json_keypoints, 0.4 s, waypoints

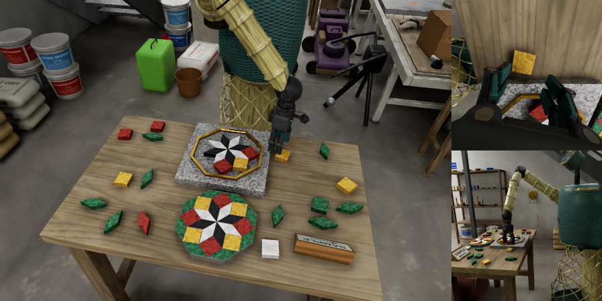R 623 -26 82, -1 -1 -100, 85 -53 0, 68. Base. Camera 1458 -282 852, -72 5 -69, 6 100 1
{"arm": {"points": [623.4, -24.1, 202.0, 585.4, -2.4, 82.0, 660.1, -48.6, 82.1]}, "base": [0.0, 0.0, 0.000]}

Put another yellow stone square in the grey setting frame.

{"arm": {"points": [620.2, -1.1, 183.4, 580.5, 18.0, 63.5, 658.9, -21.6, 63.4]}}
